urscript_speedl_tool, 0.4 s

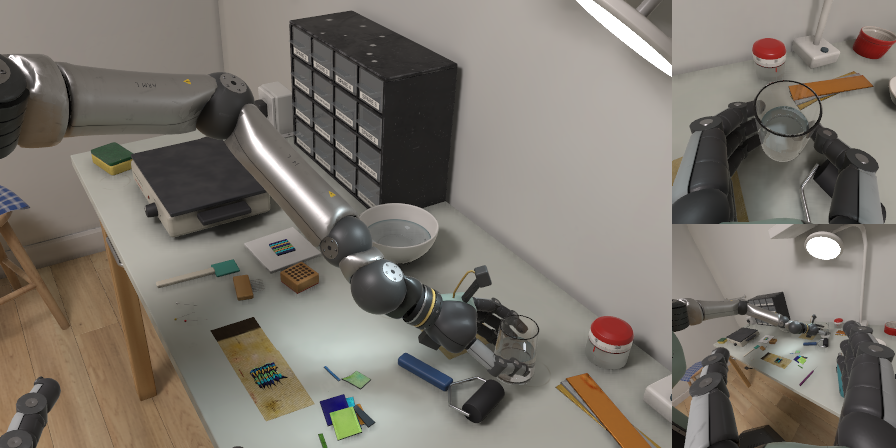R -140 385 328, 36 7 93, 91 19 -37, 126, tips 0 -75 145, 23 74 147, 0 74 147, -23 74 147. L 257 722 786, 86 51 1, 1 0 -100, 52, tips 0 36 145, 23 -30 146, 0 -34 146, -23 -33 146. Camera 768, 0 54 84, 100 0 0

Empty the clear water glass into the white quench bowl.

speedl(in_tool([0.000, 0.000, 0.000, 0.00, 0.00, 0.00]), a=5) # right
rq_move(0) # right
set_thumb([0.000, 0.000, 0.000]) # right
set_index([0.000, 0.000, 0.000]) # right
set_middle([0.000, 0.000, 0.000]) # right
set_ring([0.000, 0.000, 0.000]) # right
speedl(in_tool([0.099, -0.024, -0.075, 0.00, 0.00, 0.00]), a=5) # left
rq_move(180) # left
set_thumb([0.000, 0.000, 0.000]) # left
set_index([0.000, 0.000, 0.000]) # left
set_middle([0.000, 0.000, 0.000]) # left
set_ring([0.000, 0.000, 0.000]) # left
